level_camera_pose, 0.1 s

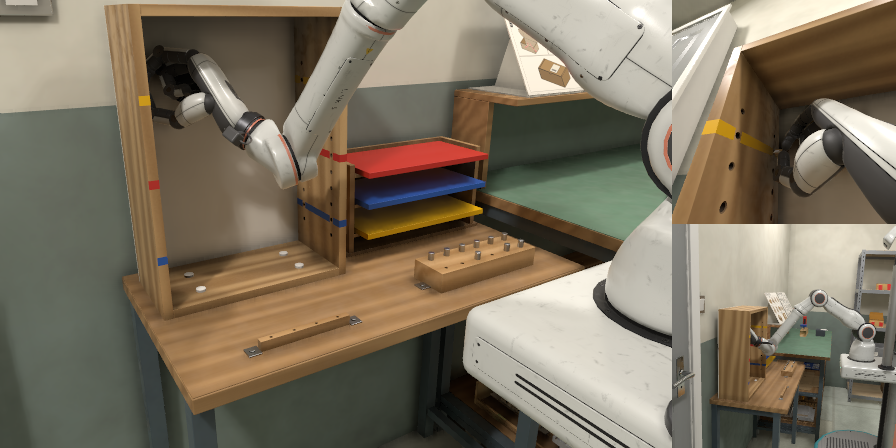R -335 119 969, -98 12 16, -5 -90 43, 0, tips 24 54 154, 26 80 157, 9 64 89, -14 61 80, -31 59 72. Base. Camera 480, 0 35 94, 100 0 0
R416530492402512516495410543000t500500500i500500500m500500500r500500500l500500500 B500500500

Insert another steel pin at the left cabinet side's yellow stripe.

R415530491402513515495410543000t503513494i503485492m500499500l501500500
